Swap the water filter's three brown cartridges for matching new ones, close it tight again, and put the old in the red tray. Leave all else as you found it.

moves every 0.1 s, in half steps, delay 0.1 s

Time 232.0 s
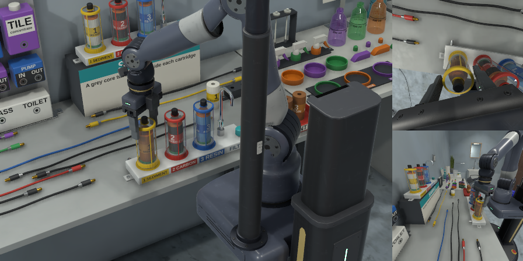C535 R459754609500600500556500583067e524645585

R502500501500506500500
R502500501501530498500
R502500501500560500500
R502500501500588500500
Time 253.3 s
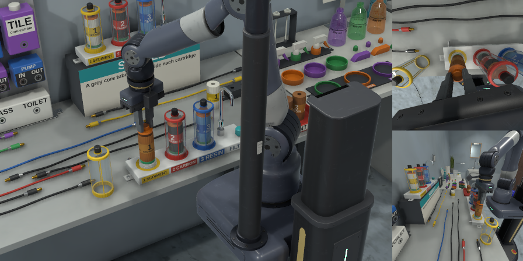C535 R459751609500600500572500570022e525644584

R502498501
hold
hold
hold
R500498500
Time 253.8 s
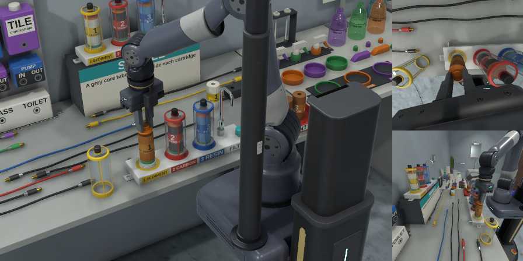C535 R459751609500600500572500570022e525644584

hold
R503498499
hold
R502498501
hold
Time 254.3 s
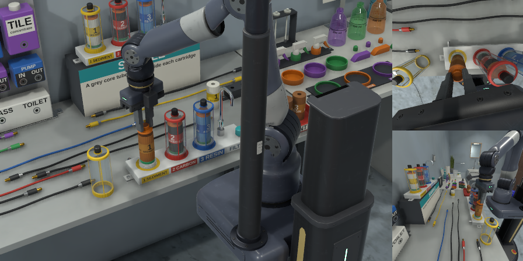C535 R459751609500600500572500570022e525644584

R502498501
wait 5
R502498501
hold
hold
R501498498
hold
R502498501
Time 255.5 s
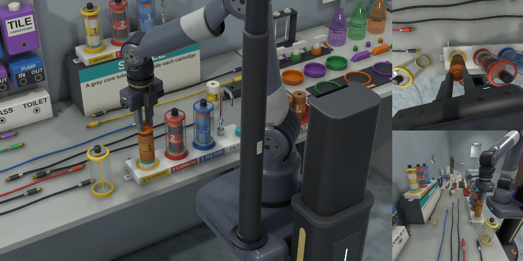C535 R459751609500600500572500570022e525644584

R502498501
hold
R502496501
R502494501
R502490501
R502480501
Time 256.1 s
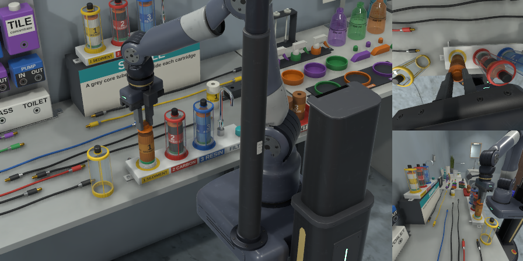C535 R459750609500600500572500570022e526644584

R503470499
R503460499
R503452499
R502450501
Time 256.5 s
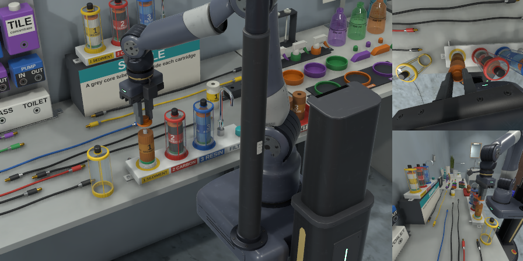C535 R459744609500600500572500570022e529644583

R502452501
R502458501
R502468501
R500480500
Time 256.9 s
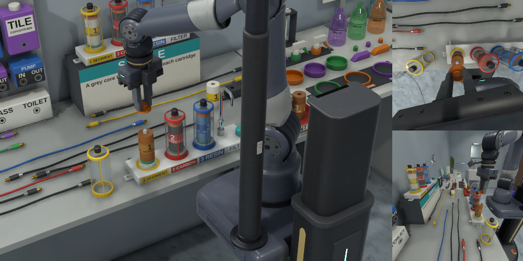C535 R459733609500600500572500570022e533643581

R500490500
hold
hold
hold
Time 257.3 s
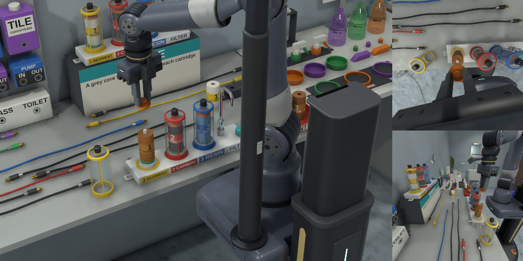C535 R459731609500600500572500570022e534643581

R497510508500502500500
R493526519500504500500
R486548534499506502500
R478568547501508503500
R472580556502510501500
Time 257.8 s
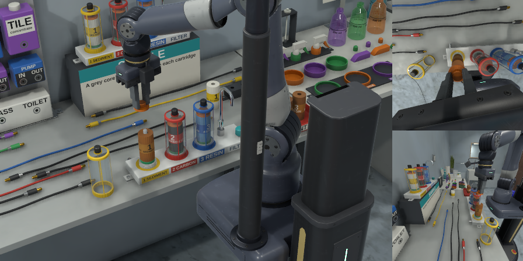C535 R457737613500600500574500568022e529644583

R471584558500512500500
R474588552500512500500
R478594543502510501500
R485600531
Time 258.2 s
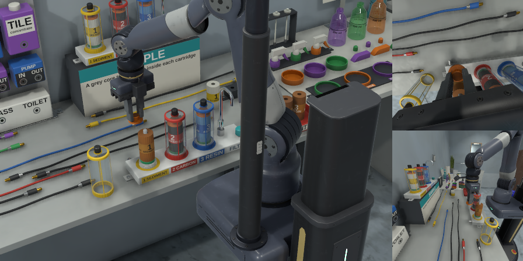C535 R451756625501600499579500561022e513649593

R492604516501502503500
R499596506
R502580501
R503554499
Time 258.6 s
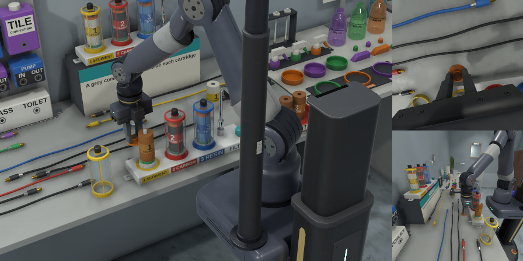C535 R448778629500600500581500559022e500657601

R503530499
R501512498
hold
hold
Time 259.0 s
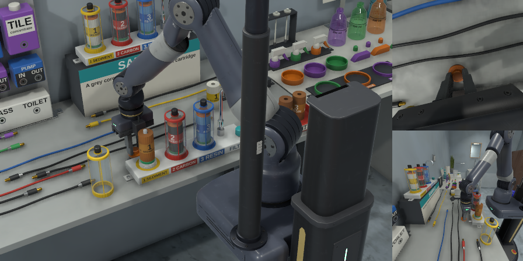C535 R448787629499600500581500559022e495660604

R502498501
R502498501500500500518
hold
hold
hold
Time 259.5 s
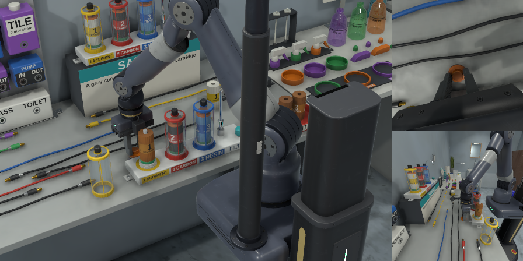C535 R448787629500600500581500559032e495660604

R503496499
R503480499
R504458498
R507428493500502500500
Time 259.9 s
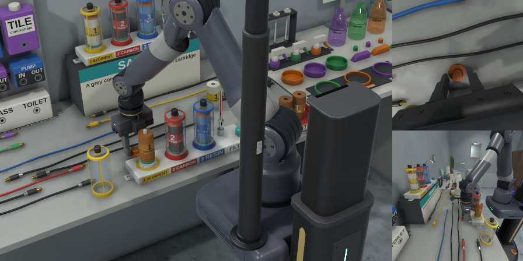C535 R448785629500600500581500559040e496660603

R511400483500502500507
R518388467
R527392453500502500509
R533400440
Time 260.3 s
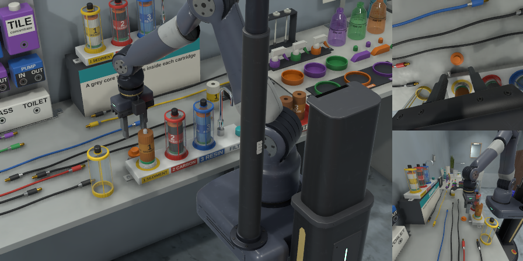C535 R450765625499600500581500558047e509651595

R536412435498502499504
R533438443498502499500
R525468456
R513502475
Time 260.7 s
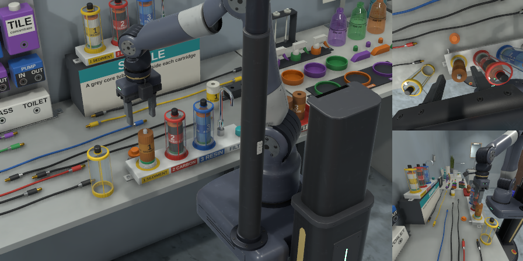C535 R457746612499600500582500557057e526644584

R506522490
R504520498
R502508501500502500500
hold
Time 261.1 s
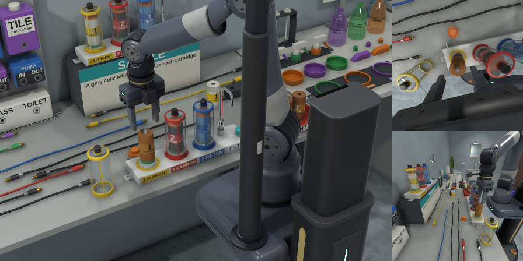C535 R459748609500600500582500557057e527644583

R500498500500500500500
R500500500
R502510501
R502524501
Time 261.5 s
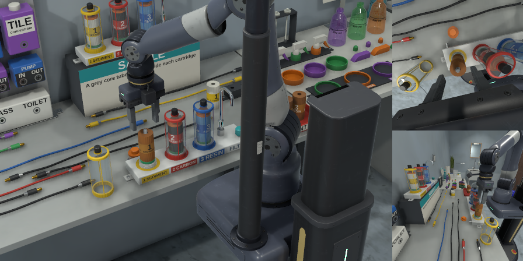C535 R459749609500600500583500556057e527644584

R501542503
R501554503
R502548501
R503532499
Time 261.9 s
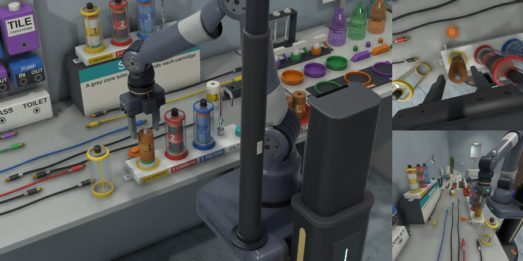C535 R459757609500600500583500556057e521645586

hold
R502502501
hold
R502500501500500500460
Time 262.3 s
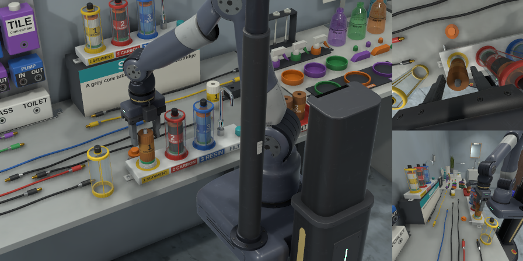C535 R459762609500600500583500556057e519646587

R500498500500500500460
R500498500500500500460
R503500499500500500460
R503500499500500500490
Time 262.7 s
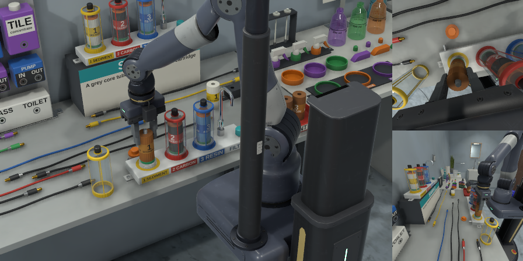C535 R459762609500600500583500556040e519646587

R503500499500500500490
R502500501500500500490
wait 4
R502482501
R502464501
R503448499
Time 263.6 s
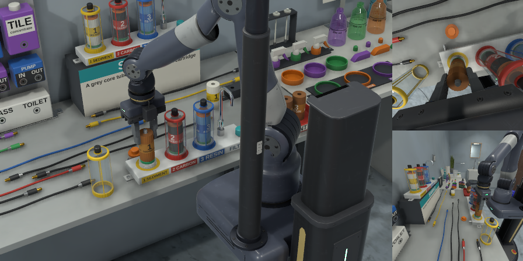C535 R459760609500600500583500556040e520646586

R503438499
R502432501
R502432501
R502426501
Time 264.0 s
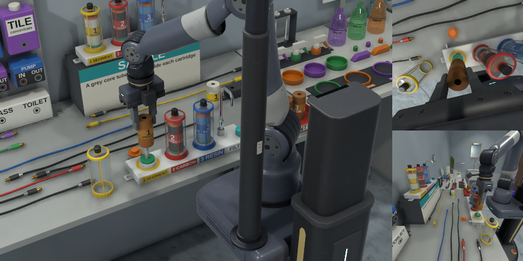C535 R459747609500600500583500556040e527644583

R502412501
R510400504500502500500
R520398510500508500500
R550424526500520500500
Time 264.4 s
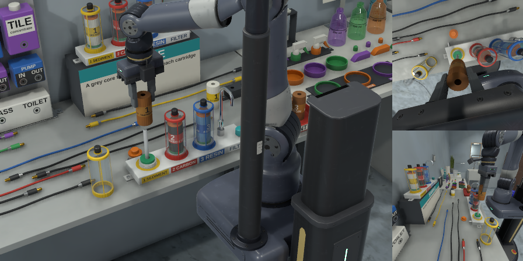C535 R459728610500600500583500556040e536643580

R579456544500532500500
R597482553500538500500
R605498558498542499500
R609504559499544497500
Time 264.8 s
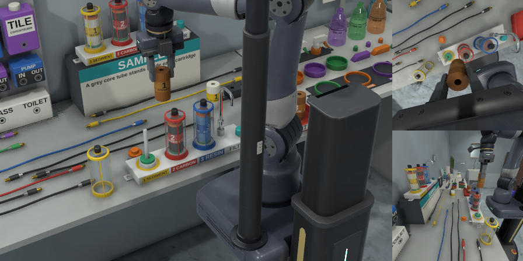C535 R474717618499600500593501537040e547643575

R611504560501546498500
R610504562501546498500
R610504562501544498500
R608504560501544498500
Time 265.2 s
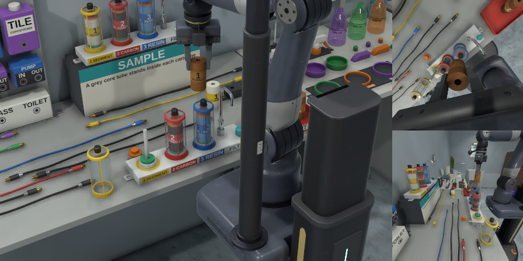C535 R498717631499600499600501504040e552644566

R608504560501544498500
R607504562501544498500
R607504562501546498500
R607512562501544498500
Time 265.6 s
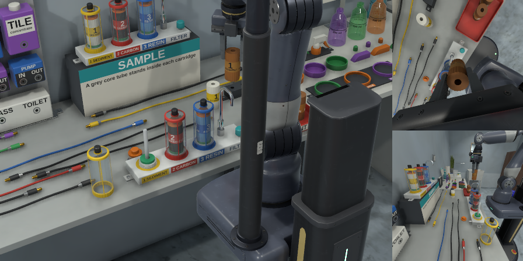C535 R522717645499600500596501471040e546644564

R604524560499542497500
R589554551499536497500
R569586541502528497500
R542604524501516498500
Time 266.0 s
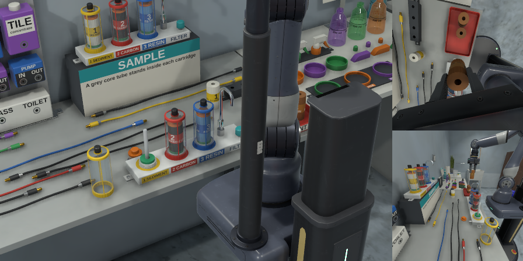C535 R543723657499600499582501443040e542643575

R517610511501508498500
R505586503
R500556500
R500526500
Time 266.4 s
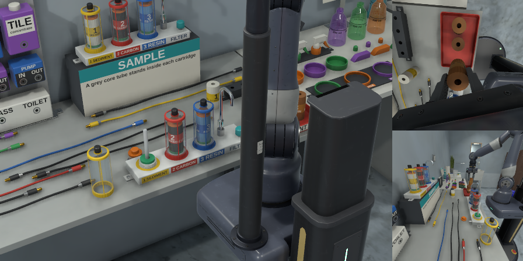C535 R549745660500600500577500436040e543643586

hold
R501500498
hold
R500500500
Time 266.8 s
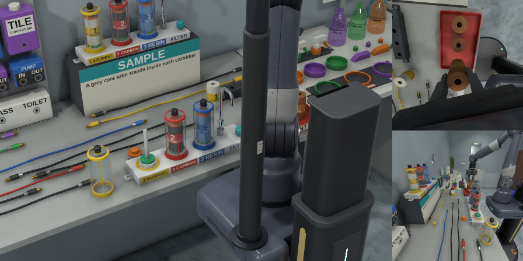C535 R549748660500600500577500436040e543643588

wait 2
R498500499
hold
R500500500
hold
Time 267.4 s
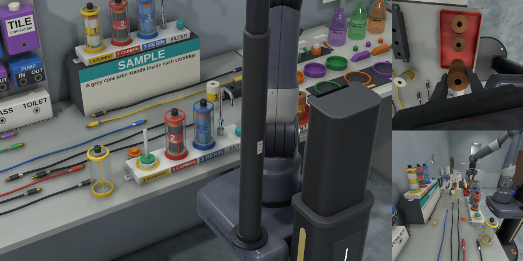C535 R549748660500600500577500436040e543643588

hold
R500514500
R498532499
R498560499499498502500
R497582501
R497584501
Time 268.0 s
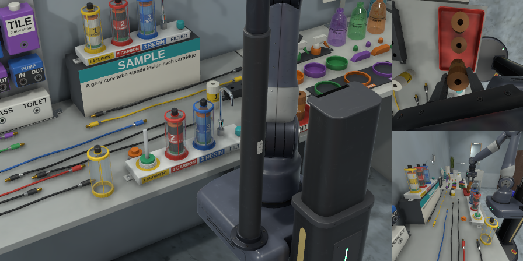C535 R549756660500600500578500437040e544644593

R497574498
R498550499
R500526500
R501510498
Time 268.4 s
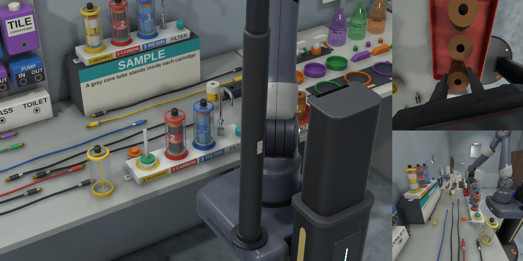C535 R548772660500600500578500437040e545647606

R501506498
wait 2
R501502498
R501498498500500500518
hold
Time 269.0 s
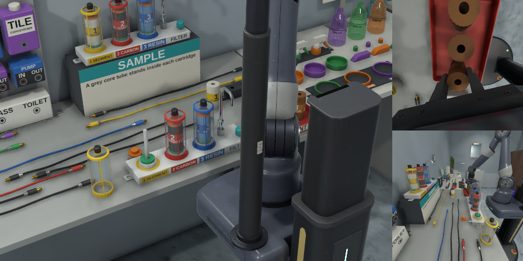C535 R548773660500600500578500437040e545647607

R500498500
hold
R500496500
R500486500
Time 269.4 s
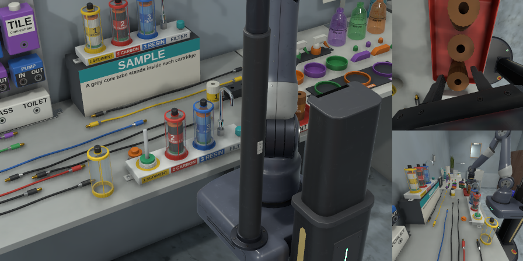C535 R548773660500600500578500437058e545647606

R500472500
R495446504500498500500
R485428512500496500500
R463442526500490500500
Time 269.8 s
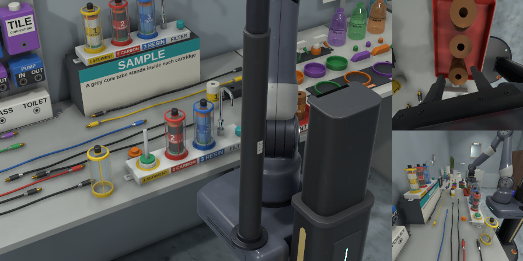C535 R547766660500600500578500438058e544646601

R438470546500484500500
R423498560500480500500
R414510566499476502500
R409514571499476502500
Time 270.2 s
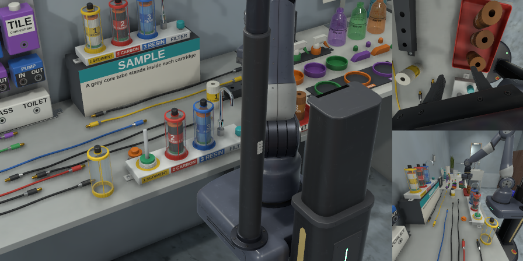C535 R535758669500600500584500446058e541646603

R410516569500476500500
R413516568502476501500
R421512562502480501500
R441510546500484500500
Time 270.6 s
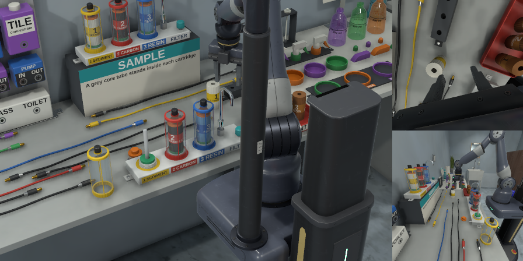C535 R515761685500600500593500463058e532652618

R464506527502490501500
R484502511501496503500
hold
hold
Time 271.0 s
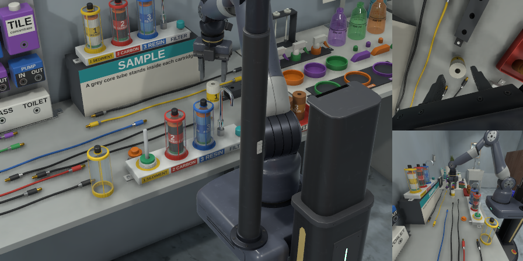C535 R506763691500600500596500471058e528657624

hold
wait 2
R503498499
hold
R501498498
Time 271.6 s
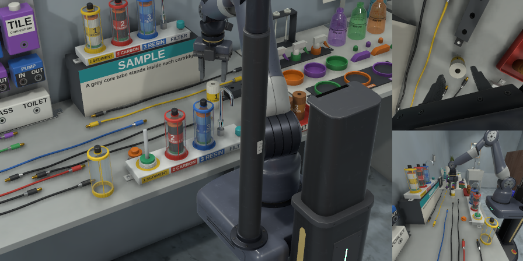C535 R506763691500600500596500471058e528657624

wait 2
R501510498
R501522498
R501538498
R500546500
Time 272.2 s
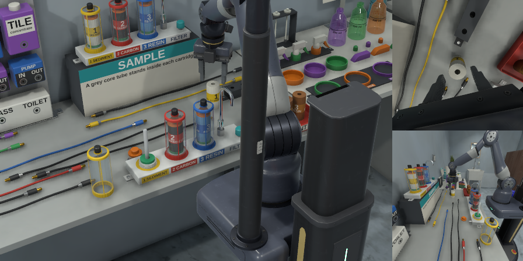C535 R506766691500600500596500471058e528657625

R500540500501500498500
R501526498
R501512498
hold
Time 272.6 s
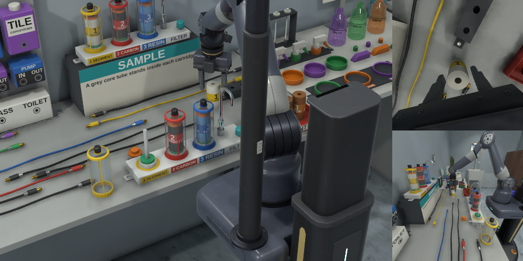C535 R506774691500600500596500471058e526660629

hold
R503498499500500500460
R501498498500500500460
R500498500500500500460
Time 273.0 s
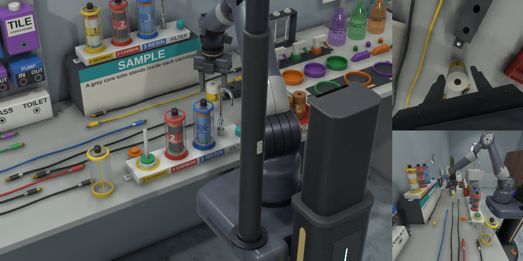C535 R506775691501600500596499471053e526660629

R500498500500500500460
R501498498500500500460
hold
hold
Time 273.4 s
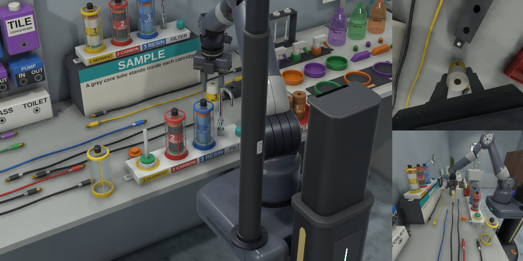C535 R506774691501600500596499471039e526660629

hold
R501480498
R500456496502498501500
R493424484502496501500
R484400469499492502500
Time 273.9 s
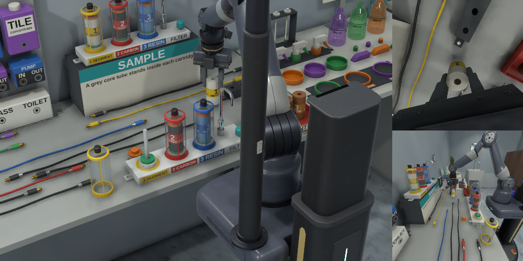C535 R506768691500600501596500472039e527658627

R470400446499484502500
R459414425500476500500
R451430408498472499500
R446442401498470499500
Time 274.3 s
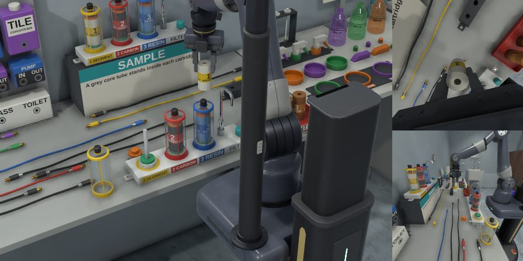C535 R498747678500600501599500485039e529650610

R445448400499468502500
R445448400499468502500
R445448400498468499500
R445448400498468499500
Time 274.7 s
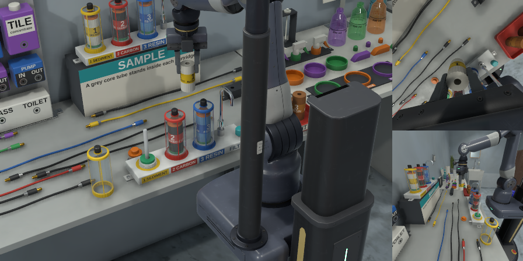C535 R486735656500600501600500509039e532644593

R445450400497470501500
R444448401497470501500
R444448401499468502500
R444448401499468502500
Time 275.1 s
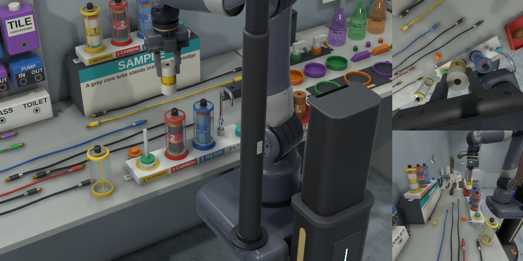C535 R473724633500600501595500532039e537643582

R444448404497470501500
R447452411497472501500
R461464431500478500500
R475476454500486500500
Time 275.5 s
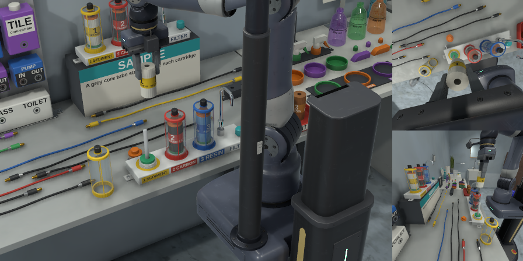C535 R462713613500600500585500552039e539643579

R488488478497494501500
hold
R499500502
hold
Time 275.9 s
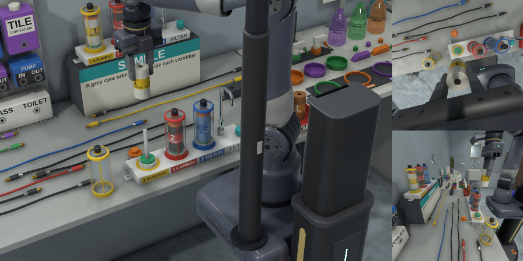C535 R459711609500600500583500556039e539643579

hold
hold
hold
R501500503
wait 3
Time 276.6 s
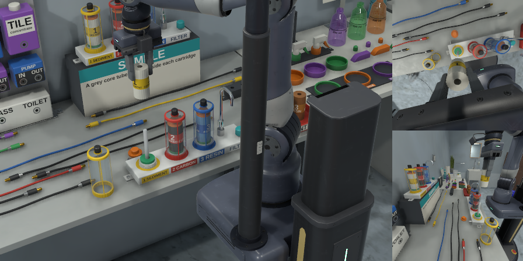C535 R459711609500600500583500556039e538643579

R503512499
R503528499
R502552501
R502574501
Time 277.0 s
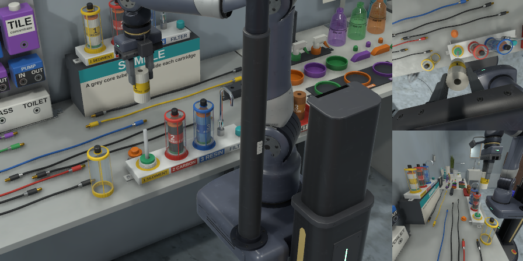C535 R459715609500600500583500556039e538643579

R503586499
R503586499502498501500
R502566501
R502544501500500500500
